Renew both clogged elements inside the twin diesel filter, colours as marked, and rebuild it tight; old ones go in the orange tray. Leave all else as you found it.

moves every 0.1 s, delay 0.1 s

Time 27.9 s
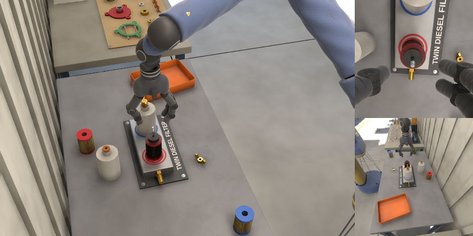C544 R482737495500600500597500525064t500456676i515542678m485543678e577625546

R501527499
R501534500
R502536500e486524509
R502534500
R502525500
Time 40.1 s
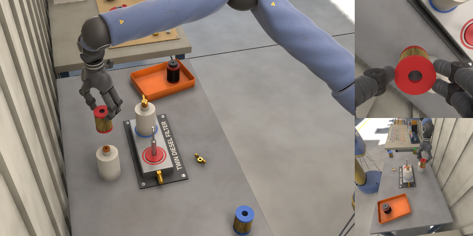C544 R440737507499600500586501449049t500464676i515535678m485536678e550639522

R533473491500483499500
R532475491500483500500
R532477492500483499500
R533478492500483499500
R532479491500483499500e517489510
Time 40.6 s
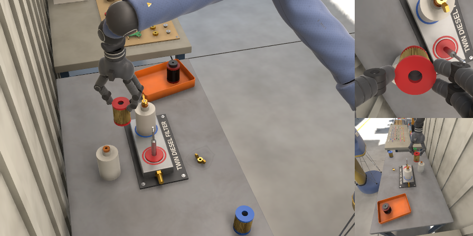C544 R457725502499600500598501479049t500464676i515535678m485536678e564626530

R532481491500483499500e517490510
R532485491500483499500
R533488491500483499500
R531494491500484499500
R528502492500485500500
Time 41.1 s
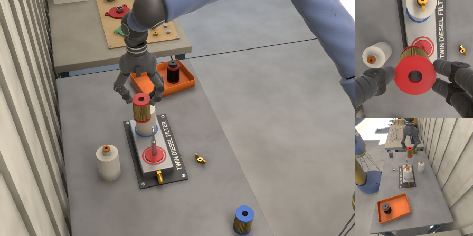C544 R474717497499600500599501511049t500464676i515535678m485536678e577619537

R521510495499489500500
R512514498499494499500
R505512499
hold
hold
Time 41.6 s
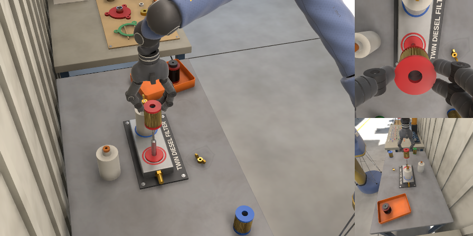C544 R481724495500600500597500525049t500464676i515535678m485536678e581620542

hold
hold
R501508499
R500520499
R500531500
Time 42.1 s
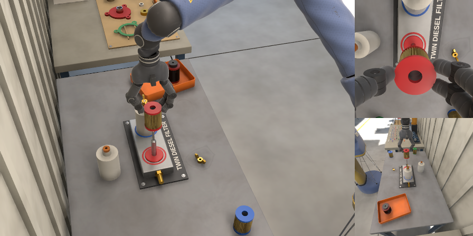C544 R481726495500600500597500525049t500464676i515535678m485536678e580620543

R501537500
R502537500
R503534500
R502531499
R502530499e487521507
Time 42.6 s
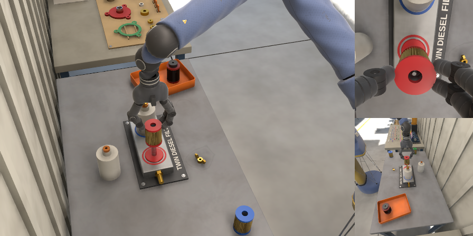C544 R481747495500600500597500525049t500464676i515535678m485536678e575629547

R502529500
R502527500
R502519500
R502511500t500508498i500495499m500493499
R502504500t500503500i500498500m500498500
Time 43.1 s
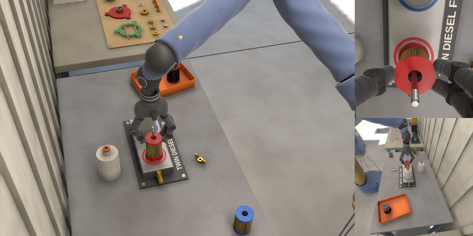C544 R481761495500600500597500525049t500464677i515535678m485536678e570637550

Rt500499500i500501500m500501500
Rt500498500i500503500m500502500
R501499499t500497500i500504500m500504500
R501499499t500497500i500505500m500505500
Rt500494500i500506500m500505500
Rt500495500
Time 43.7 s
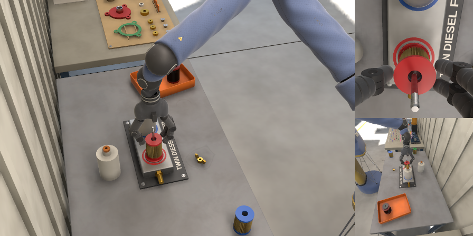C544 R481762495500600500597500525056t500460677i515538678m485539678e569638550

Rt500497500
R502496500
R501488500
R501478499
R501463499
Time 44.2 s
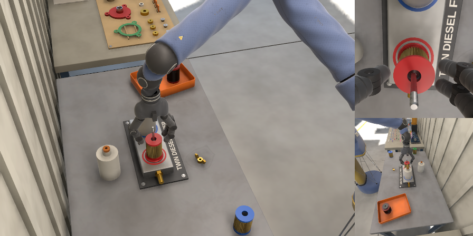C544 R481759495500600500597500525064t500456677i515543678m485542678e571636550

R501453499
R502452500
R502457503t500505500i500496500m500496500
R503465515i500495500m500495500
R504472529t500505500m500495500
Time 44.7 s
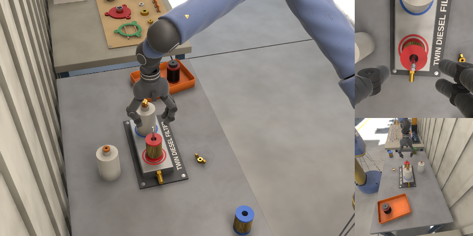C544 R481738496500600500597500525063t500456677i515542678m485542678e577627547

R507480542t500505500i500495500m500495500e520488505
R508486550t500504500i500495500m500495500e521488507
R509490553t500503499i500498500m500498500
R508495554t500502500i500498500m500498500
R508499554501500500500t500501500
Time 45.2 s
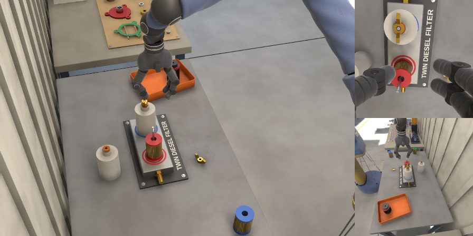C544 R485729519500600499597500525049t500463677i515535678m485535678e589621553

R508500553
R509502553
R509503553
R509505553
R508506553
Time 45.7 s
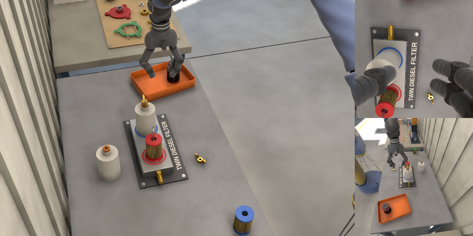C544 R489730549500600499597500525047t500464677i515535678m485534678e598624562

R508508553
R508509553
R509510552
R508511552
R508513551
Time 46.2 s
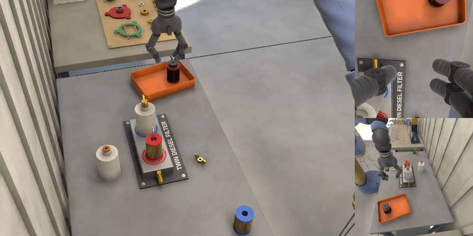C544 R493736578500600499597500525047t500464677i515534678m485534678e603628568

R508516551
R508519550
R508522547
R507527540501500501500
R506531532
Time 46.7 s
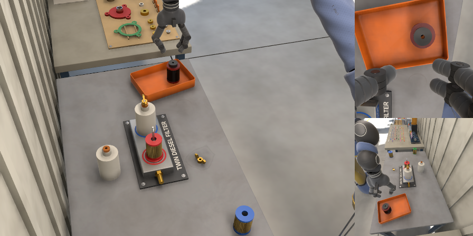C544 R497746606501600499597500525047t500464677i515534678m485534678e602635573

R504527518
R502520506
R501509499
hold
hold
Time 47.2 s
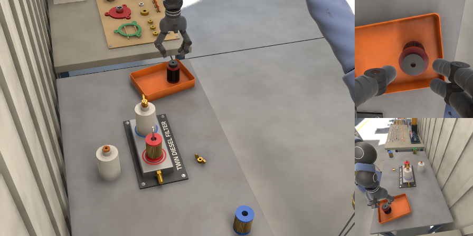C544 R498759615500600500597500525047t500464677i515534678m485534678e601642578

hold
hold
hold
R501499499
hold
hold
